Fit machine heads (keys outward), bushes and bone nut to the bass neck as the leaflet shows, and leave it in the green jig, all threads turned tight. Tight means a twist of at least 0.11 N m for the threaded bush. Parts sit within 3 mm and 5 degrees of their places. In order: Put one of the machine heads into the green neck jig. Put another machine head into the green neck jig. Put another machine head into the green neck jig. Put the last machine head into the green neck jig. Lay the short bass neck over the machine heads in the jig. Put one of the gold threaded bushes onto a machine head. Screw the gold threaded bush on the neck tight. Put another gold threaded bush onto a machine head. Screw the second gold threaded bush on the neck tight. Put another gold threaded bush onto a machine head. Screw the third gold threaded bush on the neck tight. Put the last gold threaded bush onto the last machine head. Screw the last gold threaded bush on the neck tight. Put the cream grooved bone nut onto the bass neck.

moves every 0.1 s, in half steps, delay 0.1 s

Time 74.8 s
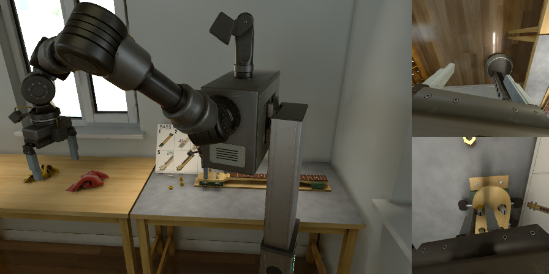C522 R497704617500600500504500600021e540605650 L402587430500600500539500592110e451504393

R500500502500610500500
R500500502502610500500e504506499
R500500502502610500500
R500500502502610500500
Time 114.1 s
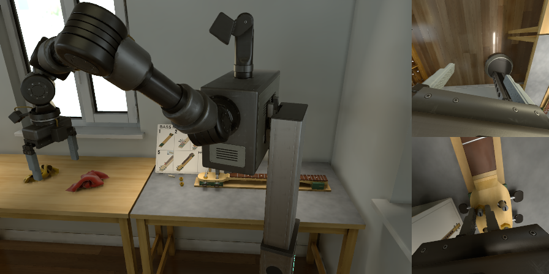C522 R514704628500600500478500403021e555596655 L401587430500600500539500592110e451504393

R502500500500602500511
R502500500500564500500
R502500500500524500500
R498500500500504500500
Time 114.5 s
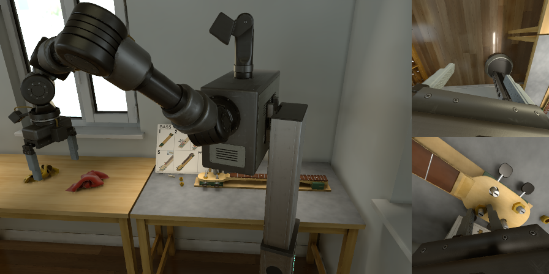C522 R515704628500600500421500439032e557597654 L402587430500600500539500592110e452504393

R498500500500492500500
R498500500500458500500
R500500500500420500500e489490504
R500500500500400500500
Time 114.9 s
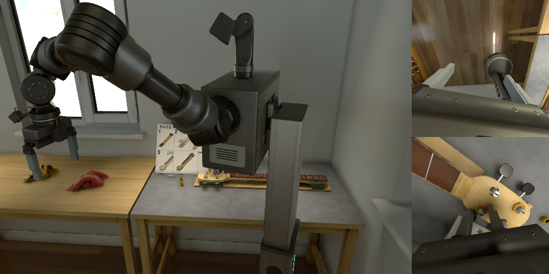C522 R514704628500600500428500430032e556597655 L401587430500600500539500592110e452504393

R500498500500396500500
R500498498500396500500
R500500500500396500500
R500500500500396500500
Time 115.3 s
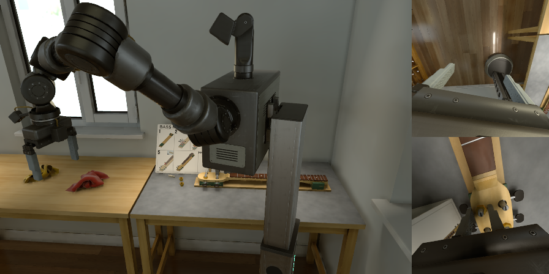C522 R514704628500600500495500400032e555595655 L401587430500600500539500592110e452504393

R500500500500396500500
R500500500502396500500e489492502
R500500500502396500500
R500500498500396500500
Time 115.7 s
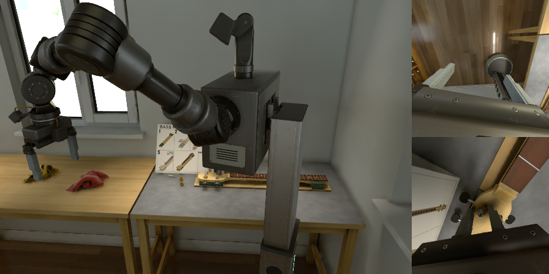C522 R514704628500600500565500424032e553594655 L401587430500600500539500592110e452504393

R502500498500394500500
R502500500500396500500
R500498502500398500500e489492502
R498498500500398500500
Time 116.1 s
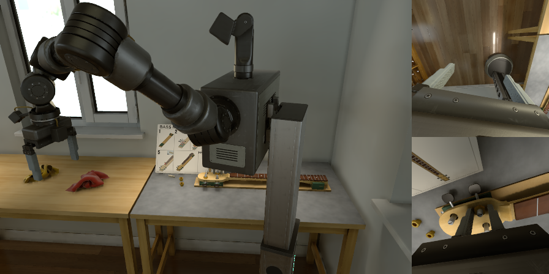C522 R515704628500600500600500491032e552593656 L401587430500600500539500592110e452504393

R500500500500396500500
R502500500500396500500
R500500500500394500500
R500500500500396500500e489492502
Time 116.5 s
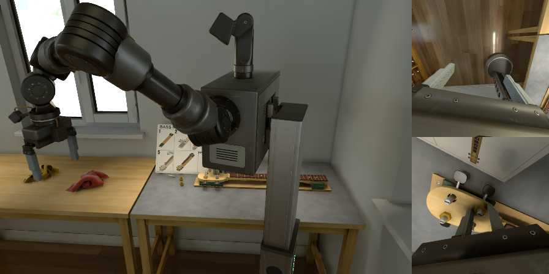C522 R514704628500600500573500568032e550592656 L401587430500600500539500592110e452504393

R500500500500396500500
R500500500500396502500
R500500498500402500500
R500500500500438500500
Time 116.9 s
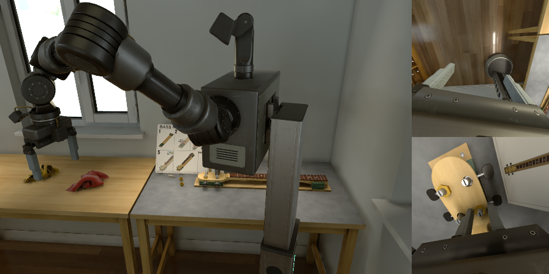C522 R514704628500600500515500599032e549591656 L401587430500600500539500592110e452504393

R500500500500478500500
hold
R500498500500500500468
hold
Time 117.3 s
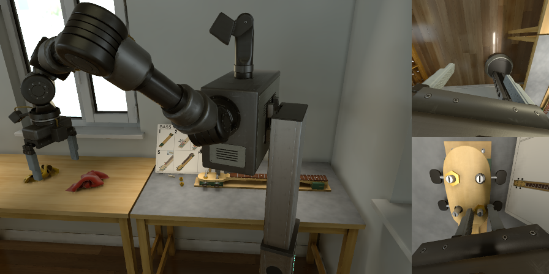C522 R514704628500600500487500599032e549590657 L401587430500600500539500592110e452504393

hold
hold
R500500500500508500500
R500502500500542500500e498496502
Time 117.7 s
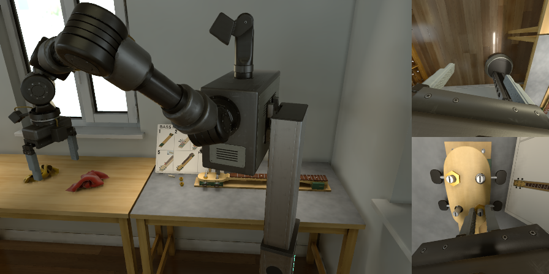C522 R514704628500600500488500599021e549590657 L401587430500600500539500592110e452504393

R500502500500580500500
R500502500500600500500
R500502500500602500500
R500502500500602500500
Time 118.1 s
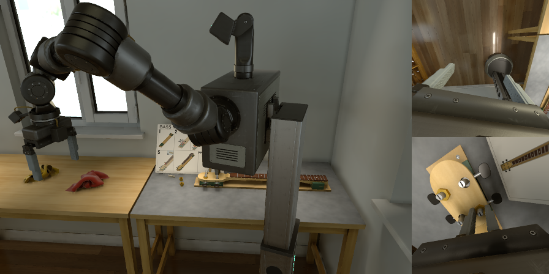C522 R514704628500600500543500590021e549591656 L401587430500600500539500592110e452504393

R500502502500602500500
R500502502500604500500e506504499
R500502502500602500500
R502502502500604500500
